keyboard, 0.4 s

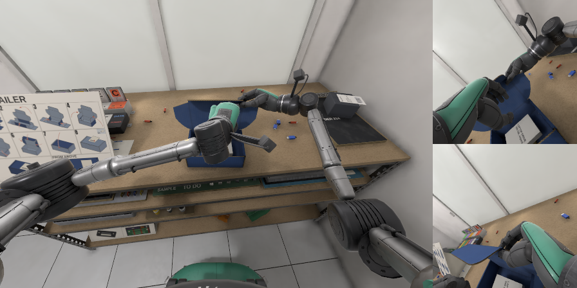R 82 320 496, -94 30 -14, -14 2 99, 0, tips 15 37 124, 22 49 123, 5 49 124, -13 49 121, -27 48 109. L 47 323 376, 11 87 48, -18 50 -85, 30, tips 15 -24 124, 21 -69 125, 4 -69 125, -12 -70 122, -28 -72 110. Base. Head 0 42. Camera 1334, 0 73 68, 100 0 0

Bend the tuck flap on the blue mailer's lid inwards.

R> thumb -6 -37 18 index 3 16 8 middle 0 9 4 ring -1 7 3 little 0 2 0 L> a67 r14 w1 k7 l3
